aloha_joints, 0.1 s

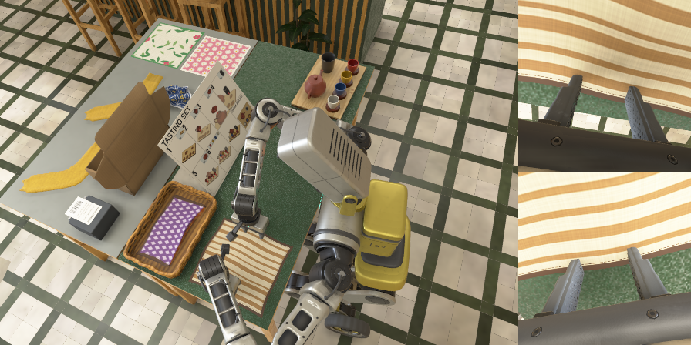R joints 114 -2 -105 100 113 -72 15, 320 82 36, 0 0 -100, 98 -19 0, 51. L joints 116 70 -112 123 98 -87 -49, 358 283 33, 0 0 -100, -98 19 0, 50. Torso joints 236. Base. Camera 75 499 1186, 21 -48 -85, -96 -26 -10
[2.018, 1.213, -1.961, 2.147, 1.710, -1.516, -0.858, 0.45, 1.991, -0.027, -1.830, 1.738, 1.965, -1.258, 0.263, 0.46, 0.236, 0.000, 0.000, 0.000]

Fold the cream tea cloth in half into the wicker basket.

[1.992, 1.215, -1.971, 2.148, 1.683, -1.492, -0.858, 0.45, 1.970, -0.033, -1.849, 1.743, 1.941, -1.237, 0.272, 0.46, 0.236, 0.000, 0.000, 0.000]
